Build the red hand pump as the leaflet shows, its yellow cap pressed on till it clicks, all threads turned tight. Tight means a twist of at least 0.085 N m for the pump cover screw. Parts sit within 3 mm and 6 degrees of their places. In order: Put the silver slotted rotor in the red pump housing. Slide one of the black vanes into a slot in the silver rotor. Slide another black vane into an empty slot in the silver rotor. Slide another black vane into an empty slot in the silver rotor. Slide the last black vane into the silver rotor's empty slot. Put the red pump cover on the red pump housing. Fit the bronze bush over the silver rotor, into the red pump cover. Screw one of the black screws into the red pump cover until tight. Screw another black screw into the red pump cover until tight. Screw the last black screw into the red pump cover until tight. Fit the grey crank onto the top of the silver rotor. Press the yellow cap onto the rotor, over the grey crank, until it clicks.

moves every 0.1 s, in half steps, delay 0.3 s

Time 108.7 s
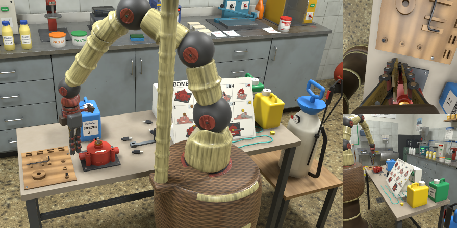C530 R414729569500600500435500576008e477579546

R524488511502414500500
R525492509500414500500
R524496511500414500500
R524502511500414500500
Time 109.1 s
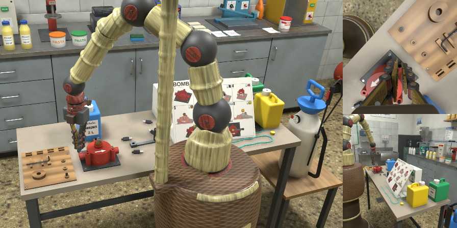C530 R418727571500600500404500527008e481577547

R522506511500418500500
R521510508500428500500
R513506505502454500500
hold
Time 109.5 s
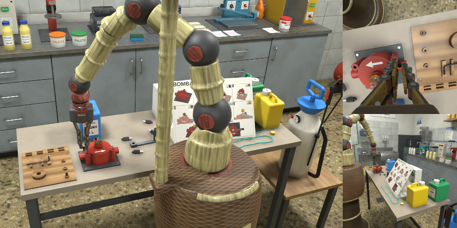C530 R423727573500600500405500468008e483575548

hold
hold
hold
R505500495498500500500
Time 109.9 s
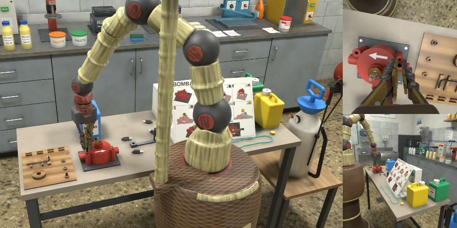C530 R425728574500600500417500444008e483576548

R507506493
R507510493
R505512497
R502508498
R502506498
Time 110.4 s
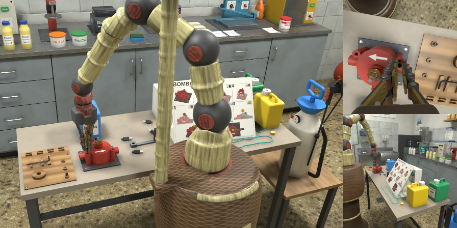C530 R425729574500600500417500444008e483576549

R502502498
R502504498
R502500498
hold
